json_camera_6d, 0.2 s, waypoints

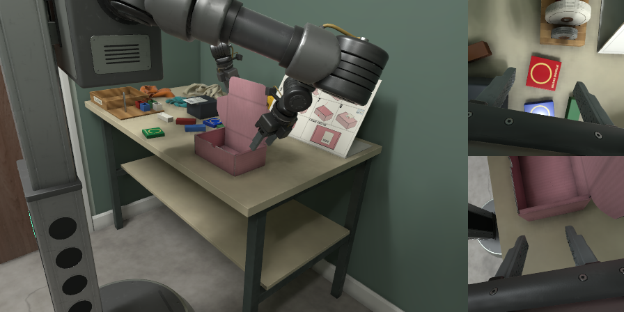R 82 -37 1029, -38 59 71, 75 -25 61, 56. L -1 -277 1534, 26 79 55, 49 38 -78, 85. Base. Camera 521, 3 -91 -42
{"right": {"position": [0.082, -0.037, 1.029], "rotation": [-0.538, -0.767, 0.350, 0.753, -0.251, 0.608], "gripper": 0.056}, "left": {"position": [-0.001, -0.277, 1.534], "rotation": [0.829, -0.478, 0.291, 0.495, 0.383, -0.780], "gripper": 0.085}, "base": [0.000, 0.000, 0.000]}

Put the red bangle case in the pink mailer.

{"right": {"position": [0.084, -0.036, 1.030], "rotation": [-0.537, -0.768, 0.350, 0.754, -0.250, 0.608], "gripper": 0.056}, "left": {"position": [0.001, -0.276, 1.533], "rotation": [0.830, -0.477, 0.290, 0.494, 0.384, -0.780], "gripper": 0.085}, "base": [-0.001, 0.000, 0.001]}
